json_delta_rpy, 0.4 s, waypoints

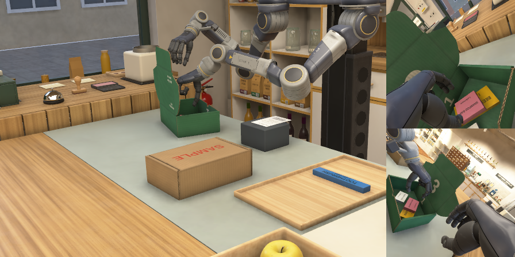R 372 -452 1014, 31 14 -94, 85 40 34, 26, tips 15 27 124, 21 67 125, 4 67 126, -12 68 121, -27 70 109. L 495 -243 902, 12 -16 -98, -59 79 -20, 54, tips 16 -12 124, 24 -81 125, 7 -81 125, -10 -40 66, -21 -39 59. Base. Camera 1470 1321 1338, -52 -81 -28, -83 55 -5

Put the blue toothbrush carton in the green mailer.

{"right": {"position": {"x": 0.1, "y": 0.1, "z": 0.2}, "rotation": {"roll": -0.1, "pitch": 0.0, "yaw": 0.0}, "thumb": {"thumb_x": 0.3, "thumb_y": 0.3, "thumb_z": -0.9}, "index": {"index_x": 0.0, "index_y": 0.7, "index_z": 0.0}, "ring": {"ring_x": 0.0, "ring_y": 0.1, "ring_z": 0.0}, "little": {"little_x": -0.1, "little_y": 0.6, "little_z": 0.5}}, "left": {"position": {"x": 14.3, "y": 93.8, "z": 20.8}, "rotation": {"roll": -5.7, "pitch": -4.2, "yaw": 5.2}, "grip": 0.50, "thumb": {"thumb_x": 0.0, "thumb_y": -4.1, "thumb_z": 0.0}, "index": {"index_x": 0.0, "index_y": 2.8, "index_z": 0.0}, "middle": {"middle_x": 0.0, "middle_y": 2.8, "middle_z": 0.0}, "ring": {"ring_x": -0.1, "ring_y": 0.2, "ring_z": -0.6}, "little": {"little_x": 0.5, "little_y": 0.0, "little_z": 0.5}}, "base": {"forward": 0.0, "left": 0.1, "turn_left": 0.0}}
